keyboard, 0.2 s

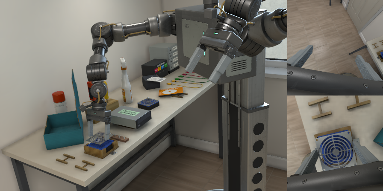R -272 665 1298, -13 96 -24, -82 4 58, 91. L 128 264 826, -59 76 -26, -38 2 93, 110. Base. Camera 1520, -4 35 93, 99 10 0

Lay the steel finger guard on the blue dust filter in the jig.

R> f8 s2 x9
